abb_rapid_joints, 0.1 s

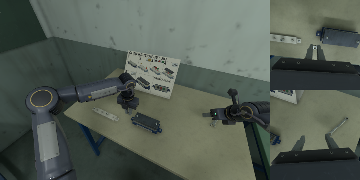R joints 109 21 101 113 136 -39 2, 445 -376 156, 56 5 -83, 9 -100 0, 68. L joints 13 53 62 87 120 -86 38, 486 61 100, 0 0 -100, -36 -93 0, 13. Torso joints 443. Base. Camera 57 3 645, 76 4 -65, 5 -100 0
T_ROB_R: MoveAbsJ [108.7,21.3,101.0,113.1,136.2,-39.3,1.6], vmax, fine, tool0;
T_ROB_R: g_MoveTo 67.9;
T_ROB_L: MoveAbsJ [13.1,53.0,61.5,87.4,120.2,-86.3,37.7], vmax, fine, tool0;
T_ROB_L: g_MoveTo 12.6;
Set_torso [442.6];
Set_base [0.0,0.0,0.0];

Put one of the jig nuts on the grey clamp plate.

T_ROB_L: MoveAbsJ [5.4,56.0,60.9,85.1,120.0,-87.2,44.7], vmax, fine, tool0;
T_ROB_L: g_MoveTo 9.1;
